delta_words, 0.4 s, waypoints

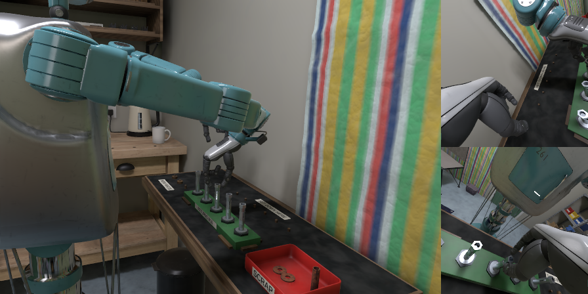R 1 304 913, 0 100 1, -99 0 -15, 12, tips 15 27 124, 15 66 125, 6 44 74. L -5 218 1142, 0 100 0, -100 0 9, 25, tips 15 -19 124, 15 -74 126, 6 -44 74. Base. Camera 422, 1 21 98, 100 -4 0

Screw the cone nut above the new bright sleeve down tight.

R away 1 cw 2 close 6t500504500i500495500m500500500 L right 0 close 1t501500500i500500500m500500499 B500500500
